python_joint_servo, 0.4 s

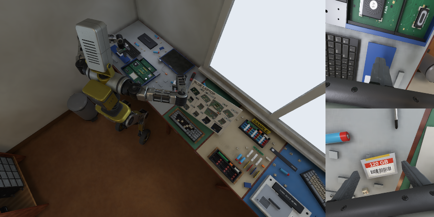R joints 90 75 -118 101 84 -63 23, 382 -402 42, 0 0 -100, 8 -100 0, 92. L joints 86 47 -104 89 88 -73 -66, 480 249 78, 0 0 -100, -94 34 0, 0. Torso joints 398. Base. Camera -311 -647 1268, 35 22 -91, 48 -88 -2
right.servo_j([1.575, 1.303, -2.052, 1.768, 1.470, -1.103, 0.409])
right.gripper.move(0.092)
left.servo_j([1.507, 0.812, -1.823, 1.562, 1.531, -1.274, -1.159])
left.gripper.move(0.000)
torso.move(0.398)
base.move(0.000, 0.000, 0.000)

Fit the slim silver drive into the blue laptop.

right.servo_j([1.522, 1.276, -2.063, 1.737, 1.454, -1.041, 0.415])
